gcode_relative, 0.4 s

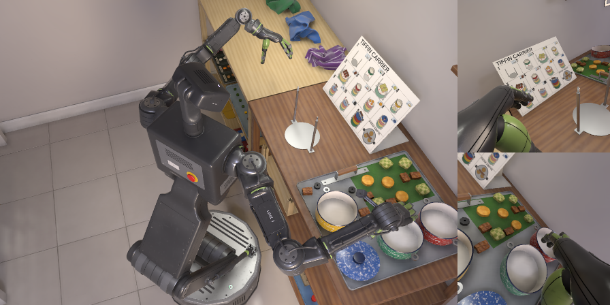R 187 -661 999, -1 1 -100, 96 -28 -1, 96, tips 16 -36 107, 21 130 107, 4 130 108, -13 129 106, -30 122 87. L 606 39 1068, -23 -39 -89, -60 78 -19, 96, tips 15 12 123, 21 -106 124, 4 -106 125, -13 -107 122, -28 -104 102. Base. Camera -630 -669 2286, 47 38 -80, 59 -81 -4

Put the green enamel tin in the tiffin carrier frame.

T1 G91 G1 X13.7 Y-10.1 Z-16.2
T1 M100 (thumb) 0.1 14.1 10.9
T1 M100 (index) 0.0 -18.8 13.9
T1 M100 (middle) 0.0 -16.7 13.1
T1 M100 (ring) 0.0 -18.7 14.1
T1 M100 (little) 2.6 -16.3 14.8
T2 G91 G1 X0.0 Y0.0 Z0.0 A0.0 B0.0 C0.0 S72.6
T2 M100 (thumb) 0.2 -16.8 1.3
T2 M100 (index) -0.1 17.2 1.4
T2 M100 (middle) 0.1 16.3 0.0
T2 M100 (ring) 0.1 16.7 0.1
T2 M100 (little) 0.5 10.0 5.4
